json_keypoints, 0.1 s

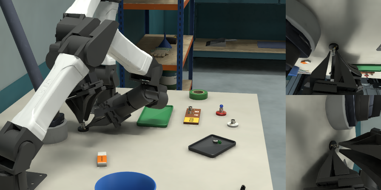R 88 73 15, -82 14 -55, -54 11 83, 0. L 69 74 35, 38 -14 -92, 32 95 -1, 19. Camera 569 -1094 517, -25 92 -31, 96 26 -1
{"right": {"points": [186.5, 56.2, 81.1, 93.4, 71.5, 6.3, 82.5, 73.7, 22.9]}, "left": {"points": [23.7, 90.1, 145.0, 74.8, 91.9, 34.8, 62.5, 55.2, 35.3]}}

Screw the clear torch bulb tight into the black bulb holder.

{"right": {"points": [186.7, 56.5, 81.1, 93.6, 71.7, 6.3, 82.7, 73.8, 22.9]}, "left": {"points": [21.5, 75.4, 145.3, 70.6, 89.7, 35.3, 69.3, 54.0, 35.8]}}
